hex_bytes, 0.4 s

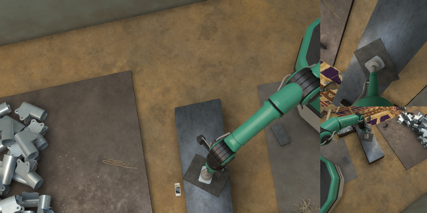R -36 1503 356, -23 97 -3, 76 20 62, 0. Camera 1598, -13 91 39, 99 14 0

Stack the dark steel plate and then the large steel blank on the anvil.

7FA7EC8107F07F8800000
